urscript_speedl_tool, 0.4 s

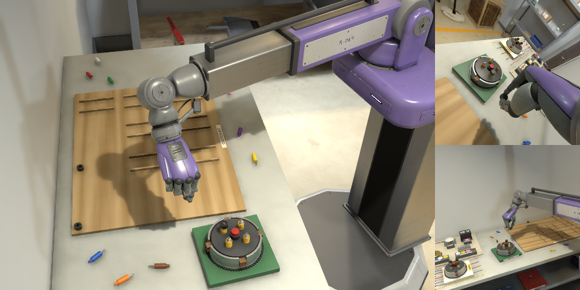R -66 852 793, -2 100 0, 47 1 -89, 0, tips 15 35 122, 16 62 122, 7 32 70, -7 29 64, -17 31 57. Base. Camera 1847, 0 67 74, 100 0 0

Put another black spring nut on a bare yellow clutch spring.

speedl(in_tool([0.096, 0.182, 0.002, -0.02, 0.01, -1.51]), a=5)
rq_move(255)
set_thumb([0.000, 0.000, 0.000])
set_index([0.000, 0.000, 0.000])
set_middle([0.000, 0.000, 0.000])
set_ring([0.000, 0.000, 0.000])
set_little([0.000, 0.000, 0.000])
set_base([0.000, 0.000, 0.000])
